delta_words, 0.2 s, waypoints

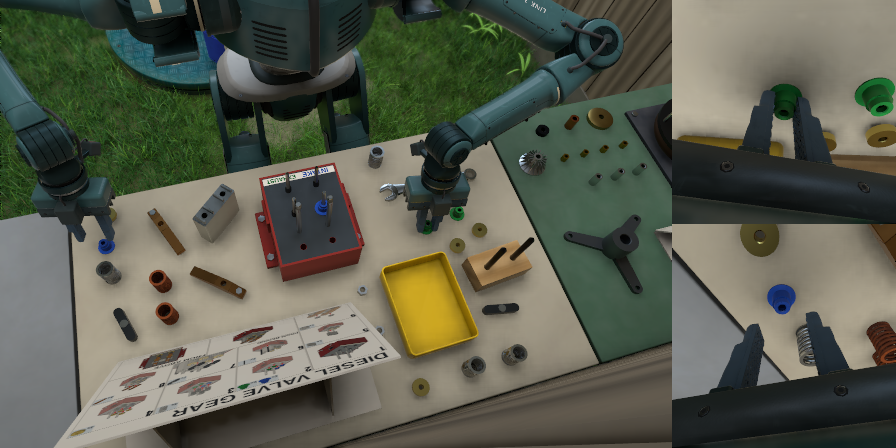R -395 822 361, 1 97 -25, 100 0 7, 41. L 230 865 414, 3 97 -25, 99 0 11, 19. Base. Camera 881, 5 90 43, 100 -5 0

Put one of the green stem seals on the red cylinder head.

L left 1 up 32 close 11
